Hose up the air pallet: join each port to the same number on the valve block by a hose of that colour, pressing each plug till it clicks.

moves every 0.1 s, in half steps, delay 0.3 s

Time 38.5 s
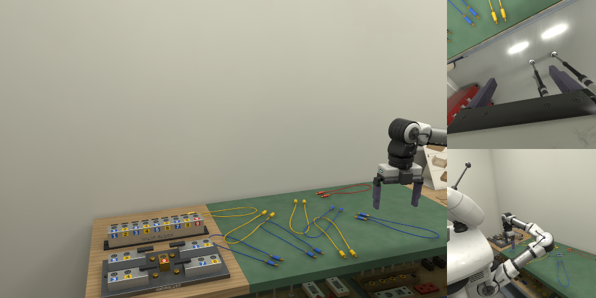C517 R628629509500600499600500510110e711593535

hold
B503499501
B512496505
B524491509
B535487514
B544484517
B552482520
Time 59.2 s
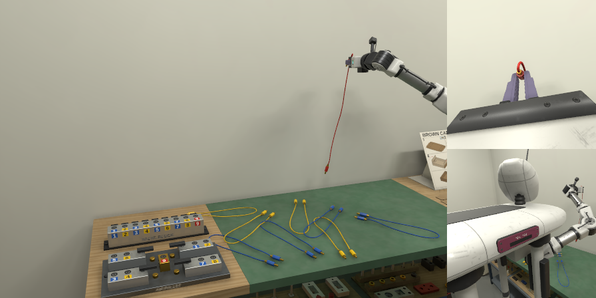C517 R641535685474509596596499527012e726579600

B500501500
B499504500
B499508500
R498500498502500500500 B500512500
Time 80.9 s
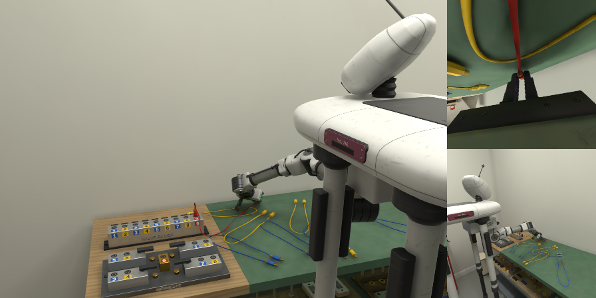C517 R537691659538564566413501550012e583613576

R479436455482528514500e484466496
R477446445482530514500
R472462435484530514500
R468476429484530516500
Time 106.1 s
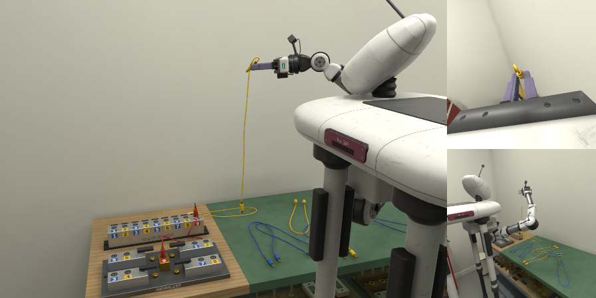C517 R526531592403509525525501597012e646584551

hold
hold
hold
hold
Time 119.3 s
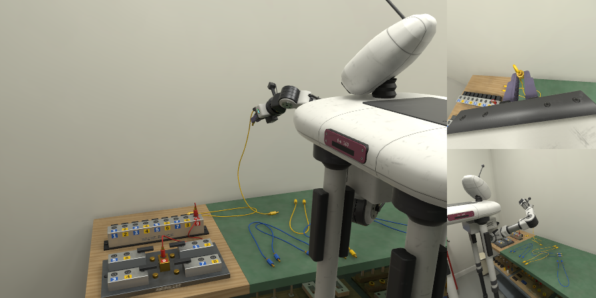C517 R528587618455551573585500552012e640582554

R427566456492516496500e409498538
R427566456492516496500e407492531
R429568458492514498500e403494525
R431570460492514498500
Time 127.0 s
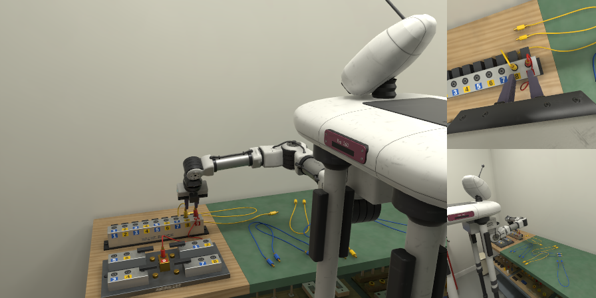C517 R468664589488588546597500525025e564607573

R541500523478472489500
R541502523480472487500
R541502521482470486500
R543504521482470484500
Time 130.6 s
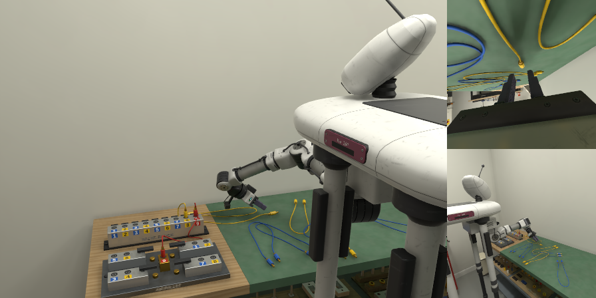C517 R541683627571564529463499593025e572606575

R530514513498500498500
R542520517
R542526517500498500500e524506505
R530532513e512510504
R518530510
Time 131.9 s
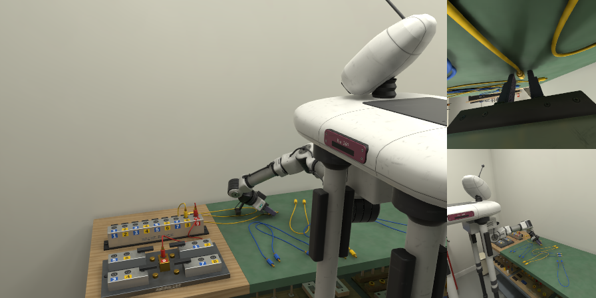C517 R552694632571564529462500592025e578611576

hold
hold
hold
hold
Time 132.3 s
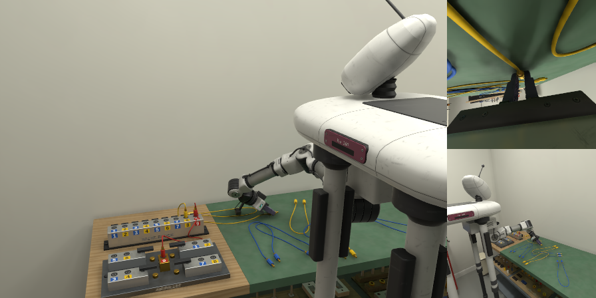C517 R552694632571564529462500592013e578611576

hold
R500484500
R502468506
R511456524498506506500
R519454542496512512500
R523462551494518518500
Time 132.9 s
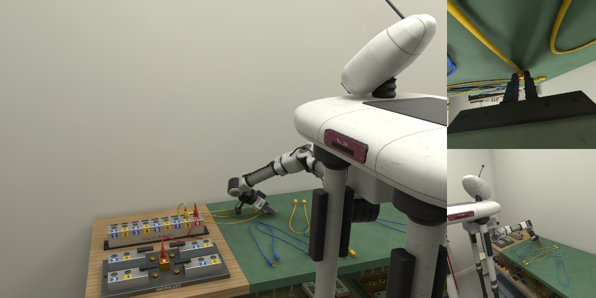C517 R552691632571564529462500592012e579610576

R523472553493520524500
R523470547493522526500e508496500
R521462541495524526500
R517452538497524528500
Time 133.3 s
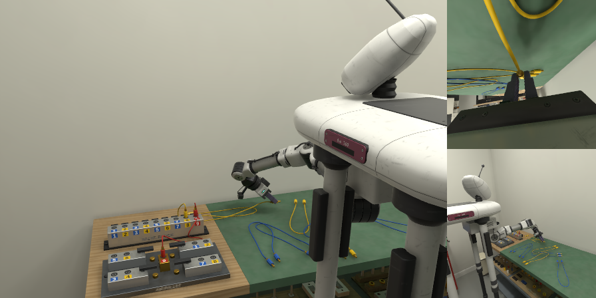C517 R556682643565574518474500596012e582607576

R517450532497522528500
R515446526499518522500
R511448520500514516500
R506462512500510510500
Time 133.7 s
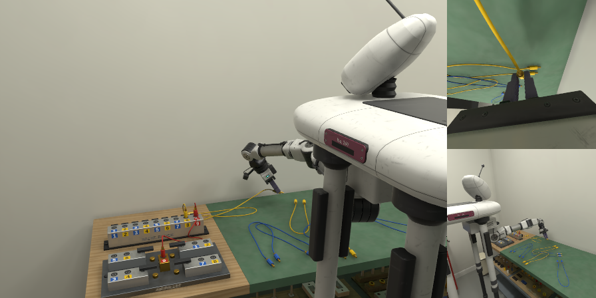C517 R560674650552585505489500599012e583606576

R504476508
R502488504
hold
R500500500500500500500
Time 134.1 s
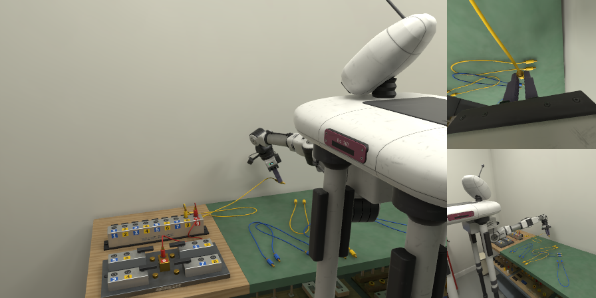C517 R562664654542591500499500600012e583604576

hold
hold
hold
hold
R500486496
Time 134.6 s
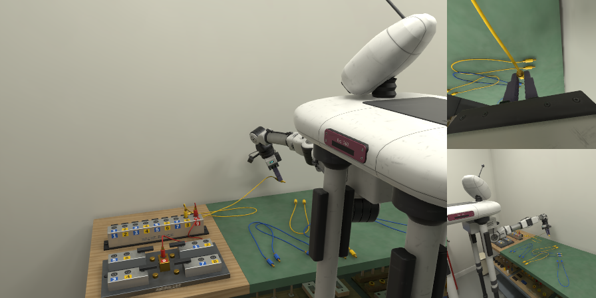C517 R562663654543591500499500600012e582604576

R498468490
R496448482500502504500e524460495
R495436474498506510500e532450493
R495420472498514518500
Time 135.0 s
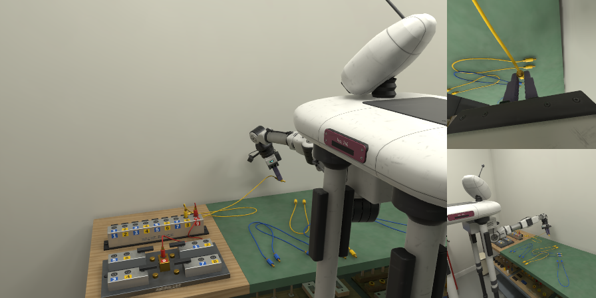C517 R562660653543590501499500600012e584602576

R491412470501518526500
R487408470503520530500
R485406470503522530500e544450483
R483404466503524530500e545450479
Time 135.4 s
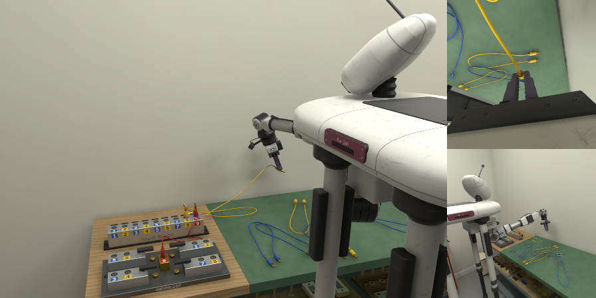C517 R561644648531595498507500600012e593591574

R483404460505524530500e553452475
R483408454507524528500e561454468
R483410448507524528500e561456466
R478414441507522528500e563470468
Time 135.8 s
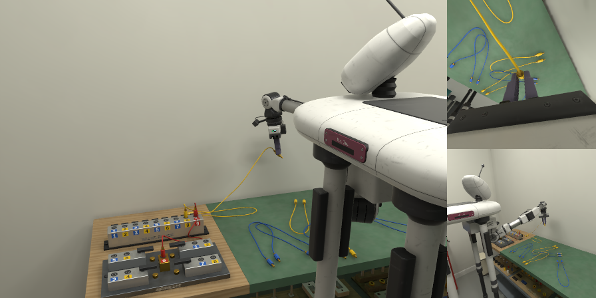C517 R558625641512599498522500597012e601582571

R476420435509522526500e563486472
R474428429509524524500e561500478
R468438423509524522500e557502476
R462458415509524520500e552514483
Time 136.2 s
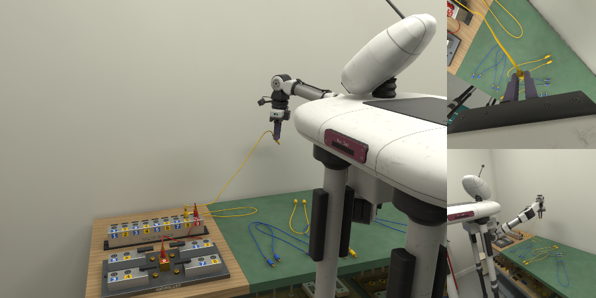C517 R553606629492600504539500592012e614573563

R456476409511522520500e548514483
R452498411510522518500e538522491
R450516411510522518500e528530499
R448530415510522516500e520526501
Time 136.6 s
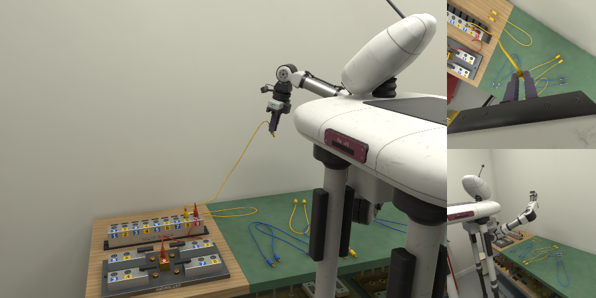C517 R546594612479597515555499583012e627574558

R448540417510522514500e506528510
R448546419510522514500e496522512
R448548423510522512500
R450548423510522510500e472498515
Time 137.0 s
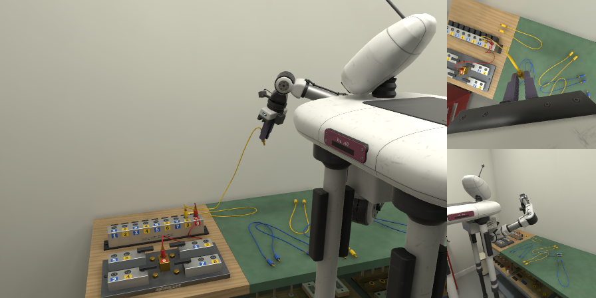C517 R536599593472592528569499573012e633578557

R450548423510522510500e457504525
R450550423508522508500e437508534
R450550423508522506500e419502536
R450550423508522506500
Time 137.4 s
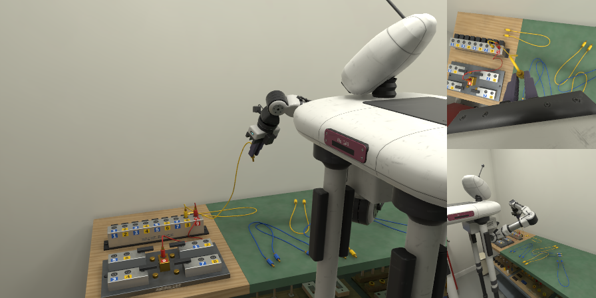C517 R525609575470586540580499560012e630580560

R450548421508524506500e391480523
R450550423506524506500e373494523
R450554425506522504500e364488510
R452562429506522502500
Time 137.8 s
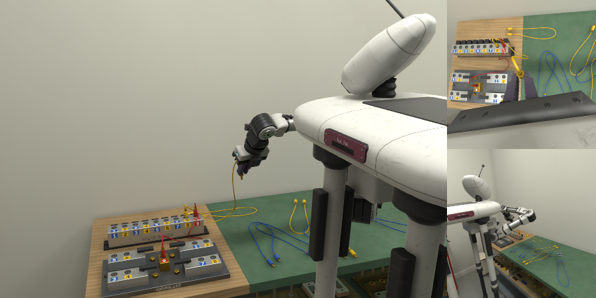C517 R514620559474582551589500545012e614579566

R454566433506522502500
R456572441504522502500
R459580447502524502500
R461586455502524502500e383528473
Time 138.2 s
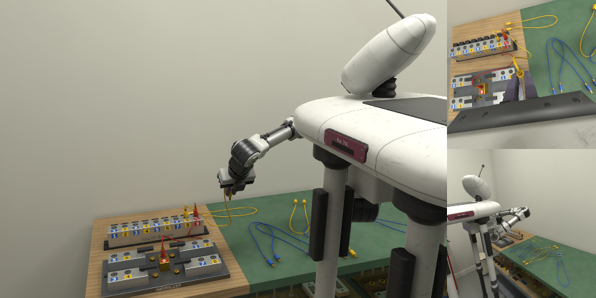C517 R503633543482578560596500529012e585576568

R465590463502522502500e397526467
R471588475502518502500e417536472
R478582483500516500500e435548482
R484568488498510500500e456544487
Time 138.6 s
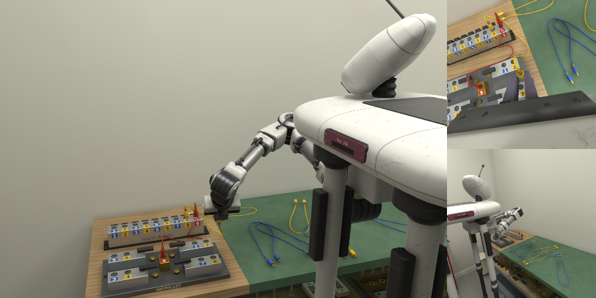C517 R495651532493576564599500512012e556580563

R488552490
R492536492500500500500
R494522496
R496512498
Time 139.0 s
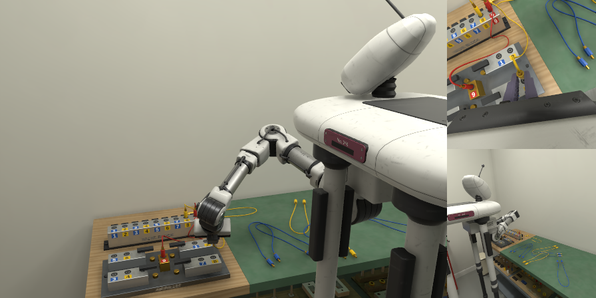C517 R490667529499576565600500502012e541588559

hold
hold
hold
R502502502
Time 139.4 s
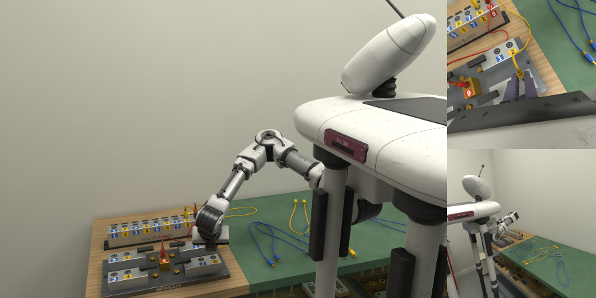C517 R489671528499576565600500502012e538593558

R502506502
R504508502498500502500
R504510502
R502510504
R502510502
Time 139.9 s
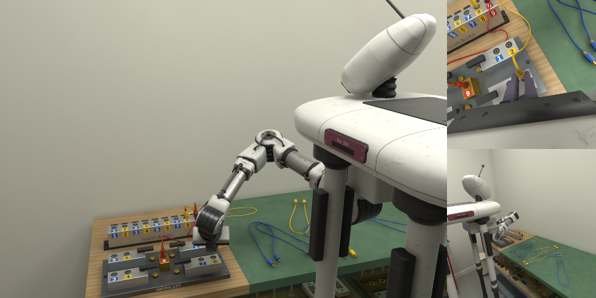C517 R489672528499576565600500502012e538593558

R502510500
R500510500
R500510500
R500510500
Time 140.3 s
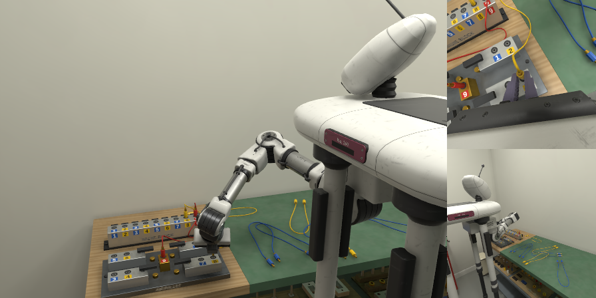C517 R490675529498576564600501502012e539595559

R500510500
R500510500
R500512502
R500516502e498504500
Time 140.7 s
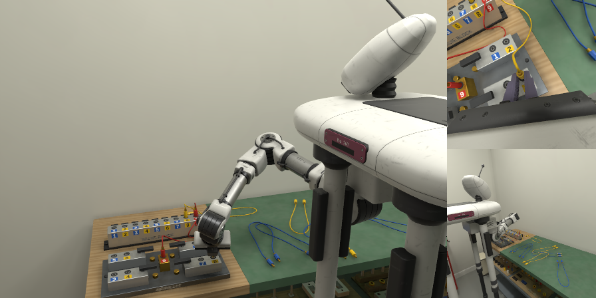C517 R490677529498576565600501502012e538596559

R500516502e500502502
R500516502e500504502
R500520502
R500522502
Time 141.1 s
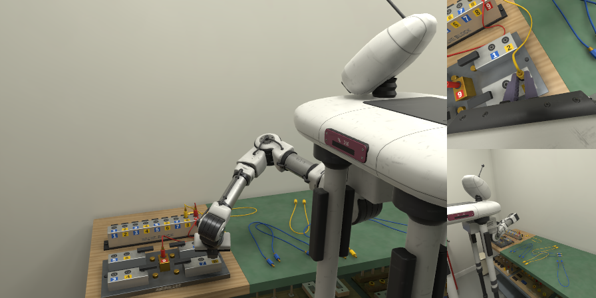C517 R490678529498576565600501502012e538596559

R500526502
R500522502
R500524502
hold
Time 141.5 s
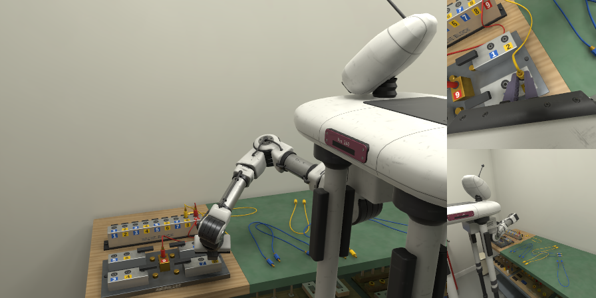C517 R490679529498575566600501502012e537597558

R500522502
R500518502
R500512502
R500508502
R500504502
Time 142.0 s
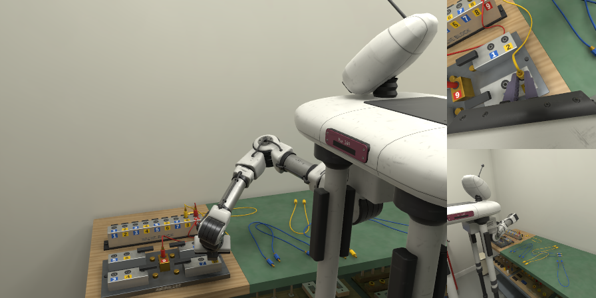C517 R490679529498575566600501501012e536598558

R500500500496500500500
R500498500
hold
hold
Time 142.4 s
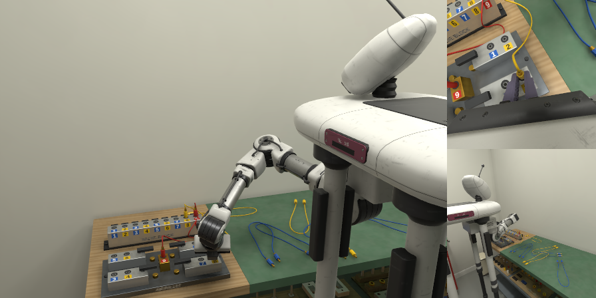C517 R490679529499576565600501502012e537597559

R500498500500500500513
hold
hold
hold
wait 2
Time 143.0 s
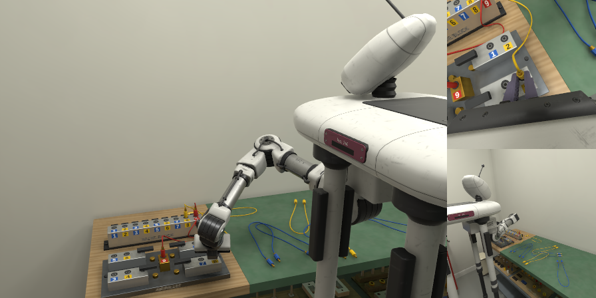C517 R490679529499577564600501501012e538597559

R500494494
R502482486e494486492
R501470476496500500500
R501460466490498498500
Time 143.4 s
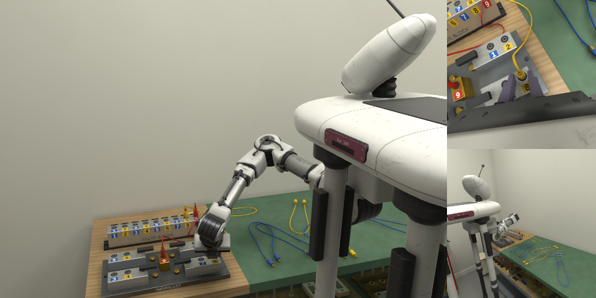C517 R490679529499577564600501501025e538597559

R505458470484496498500
R512468486478494499500
R522480503472494499500
R530490517468492499500e589500548
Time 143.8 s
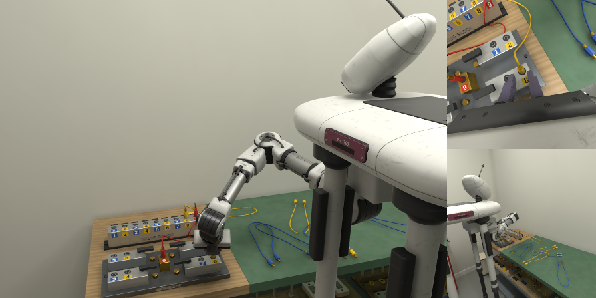C517 R490673524498579561600500502025e538594558

R535496527464492497500e603508549
R535498529464492497500
R535500531464492497500
R535502531464490495500
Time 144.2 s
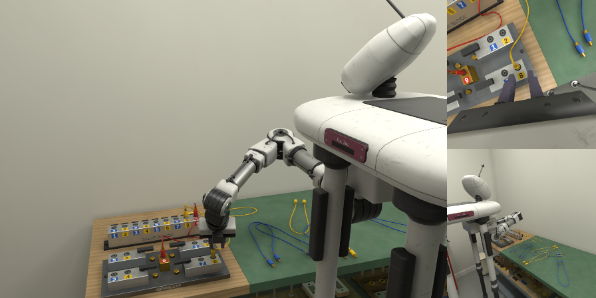C517 R494668523496590544600500507025e551593566

R535502531464490495500
R535504529466492493500
R535504531466492493500
R535506529466492493500
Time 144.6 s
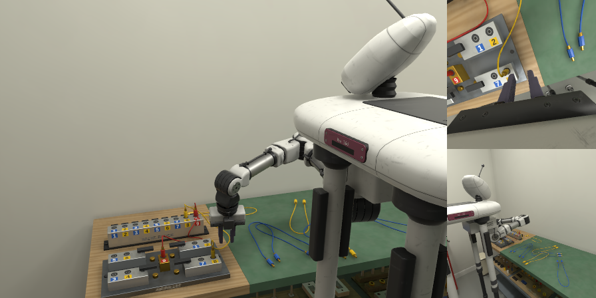C517 R503667531497599515599500515025e580601575

R533508529466492493500
R533508529466492491500e546536499
R535510531466492491500e540530497
R535512529466492491500
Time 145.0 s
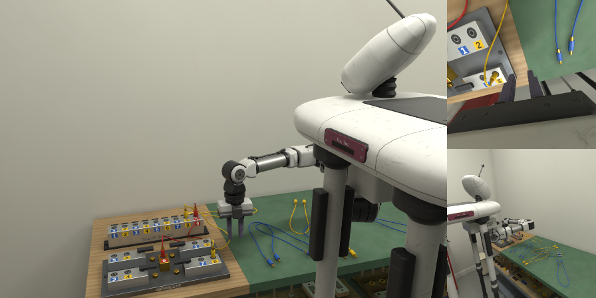C517 R510668536501600491598500520025e592608576

R535512529466492489500
R533510529466492489500
R533514527466490489500
R535516525466490487500e498522498
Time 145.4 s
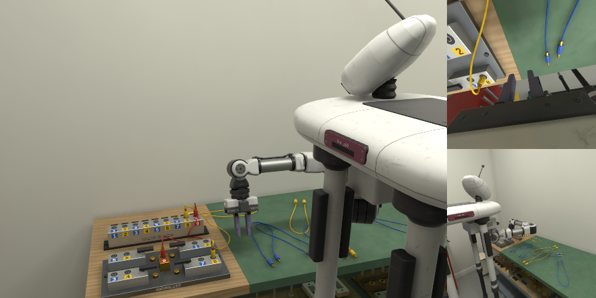C517 R517670543509594466597500526025e601616576

R537520523468492487500e496498500
R539524521468492487500e494482502
R538530511474492489500e492490502
R534538495482494492500e504514498
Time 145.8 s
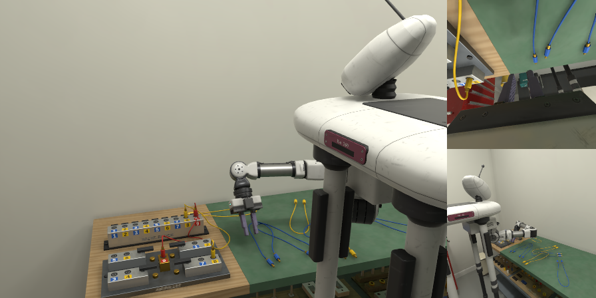C517 R524673549519580443594500533025e603623575

R526534485490498496500e512522496
R516524484e506514498
R506514488
hold
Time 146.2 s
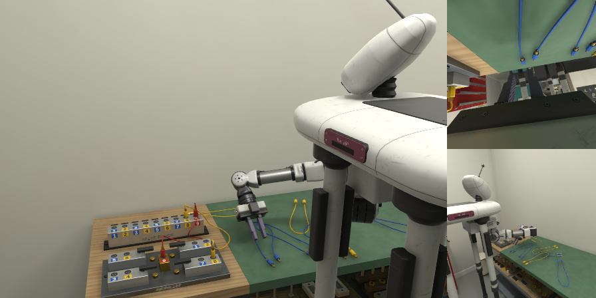C517 R532679551528565430593500538025e602623575

hold
hold
R506504488
R511510474500498498500
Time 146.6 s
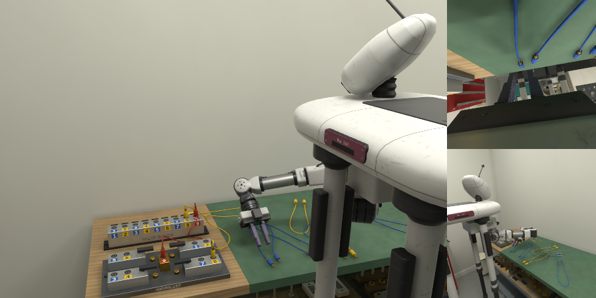C517 R534683548529564429593500538025e604625575

R515516462
R517522458
R515528464
R511530474
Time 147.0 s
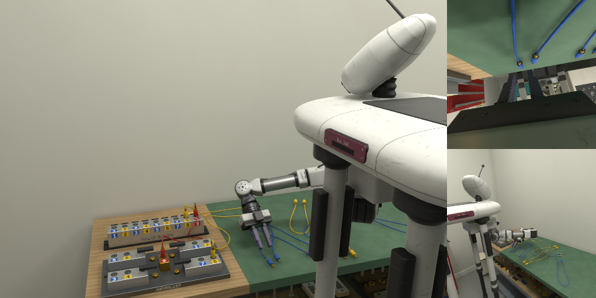C517 R536685543530564429592499538025e606626574

R506526486
R502520492
R502512496
R500506498
